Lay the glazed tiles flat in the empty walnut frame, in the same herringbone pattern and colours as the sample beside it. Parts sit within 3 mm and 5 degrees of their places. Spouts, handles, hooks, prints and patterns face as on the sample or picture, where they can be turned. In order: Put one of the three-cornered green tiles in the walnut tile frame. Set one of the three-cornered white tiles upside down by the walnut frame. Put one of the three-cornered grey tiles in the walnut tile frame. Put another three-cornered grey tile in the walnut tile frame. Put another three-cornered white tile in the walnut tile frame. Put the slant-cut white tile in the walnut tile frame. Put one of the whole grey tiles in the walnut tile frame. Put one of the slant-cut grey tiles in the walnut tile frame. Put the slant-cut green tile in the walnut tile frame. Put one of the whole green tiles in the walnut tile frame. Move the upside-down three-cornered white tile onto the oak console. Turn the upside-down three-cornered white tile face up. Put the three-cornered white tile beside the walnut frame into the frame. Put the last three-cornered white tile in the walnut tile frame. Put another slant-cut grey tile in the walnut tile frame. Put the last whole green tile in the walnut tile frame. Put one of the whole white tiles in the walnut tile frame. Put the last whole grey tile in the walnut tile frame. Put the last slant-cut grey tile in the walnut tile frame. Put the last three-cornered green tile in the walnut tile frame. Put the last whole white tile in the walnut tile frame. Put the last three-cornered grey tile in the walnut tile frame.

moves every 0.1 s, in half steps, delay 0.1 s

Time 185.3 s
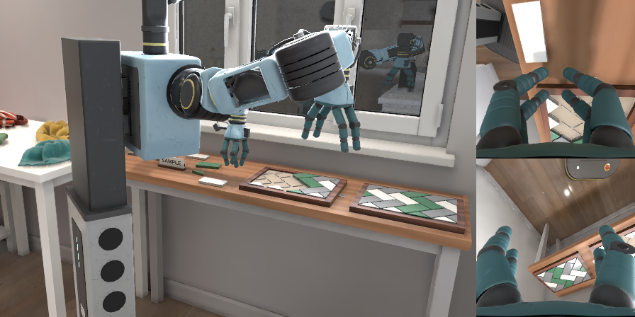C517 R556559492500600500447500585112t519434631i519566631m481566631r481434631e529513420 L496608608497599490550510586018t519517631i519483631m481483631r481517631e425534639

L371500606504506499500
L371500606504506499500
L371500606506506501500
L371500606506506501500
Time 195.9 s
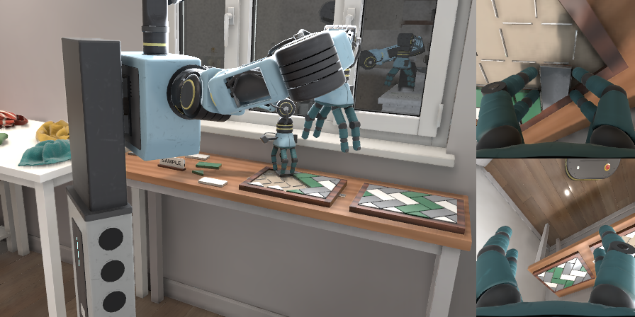C517 R556559491500600500447500585112t519434631i519566631m481566631r481434631e529513420 L546618619502600492467508594048t519531631i519467631m481466631r481531631e471542620

hold
Lt500501500i500501500
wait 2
L497492499
L496484501
L486470505500504500500
L471462510500508500500e478474525
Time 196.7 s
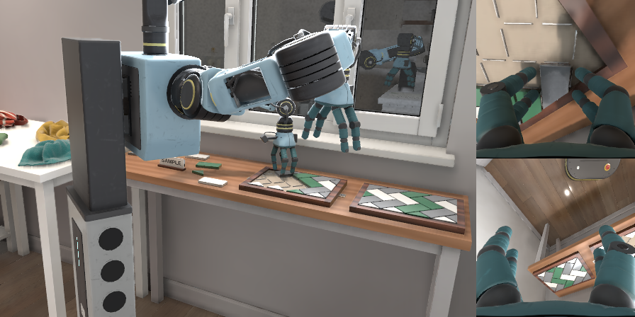C517 R556559491500600500447500585112t519434631i519566631m481566631r481434631e529513420 L546616619502600493467508594050t519533631i519467631m481467631r481533631e470541621

L444470521502516499500e451468542
L418482531503522501500
L393494541504526499500
L374498546503528501500
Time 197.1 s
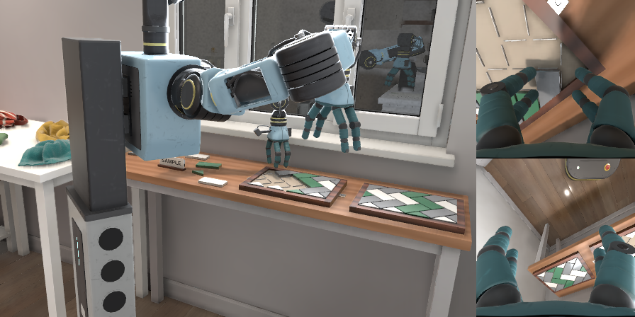C517 R556559491500600500447500585112t519434631i519566631m481566631r481434631e529513420 L536612623502600494476506597050t519533631i519467631m481467631r481533631e459535630

L366498552503528501500
L362500552504528502500
L362500552504528502500
L363500551504528502500
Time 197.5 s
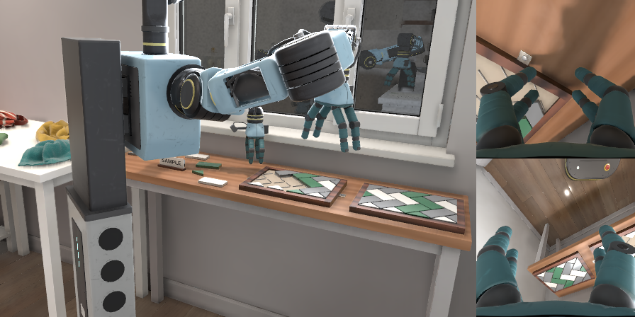C517 R556559492500600500447500585112t519434631i519566631m481566631r481434631e529513420 L514612632502600496493504600050t519533631i519467631m481467631r481533631e437533638

L363504551504528502500
L366510552504528502500
L375516548504526502500
L388520542504526502500
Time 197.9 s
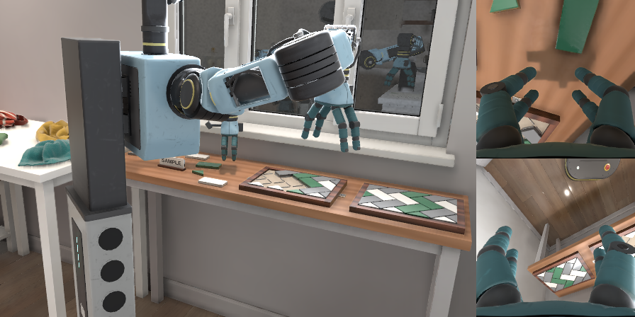C517 R556559492500600500447500585112t519434631i519566631m481566631r481434631e529513421 L491613641501600498509502600050t519533631i519467631m481467631r481533631e415534639

L415520531504522502500
L443516519502516503500
L471508510501508502500
hold
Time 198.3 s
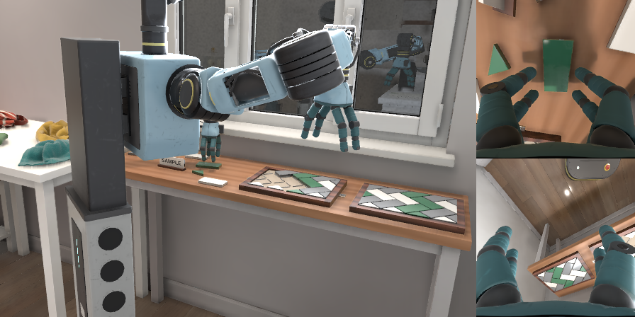C517 R556559492500600500447500585112t519434631i519566631m481566631r481434631e529512421 L477616646500600500521500598050t519533631i519467631m481467631r481533631e405535637

L496500501
hold
hold
L499510498t500502500i500499500m500499500r500502500
L499522498500502500500
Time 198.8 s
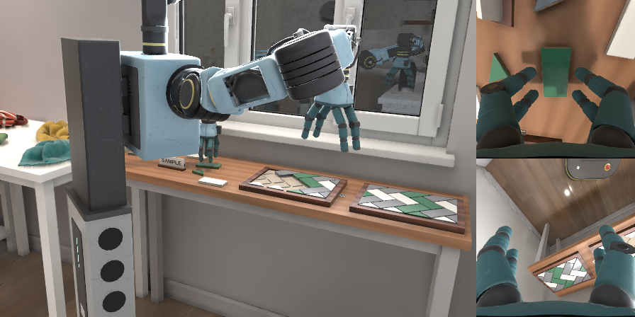C517 R556559492500600500447500585112t519434631i519566631m481566631r481434631e529512421 L476616647500600500522500598050t519533631i519467631m481467631r481533631e405535637

L499532498
L500532500i500499500
L500526500
L497518499
